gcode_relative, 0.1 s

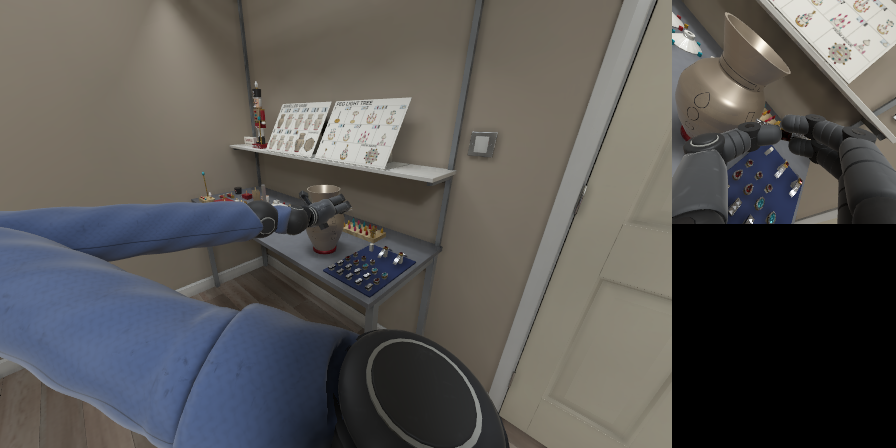R 345 -909 981, -13 -97 -20, -78 -2 63, 3, tips 0 -14 158, 15 6 159, -15 17 161. Base. Head -72 22. Camera 84 -93 1284, 28 -88 -38, -95 -31 0

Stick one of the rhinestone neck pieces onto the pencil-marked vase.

G91 G1 X16.1 Y-1.1 Z1.4 A-4.8 B-2.2 C-0.6 S0.0
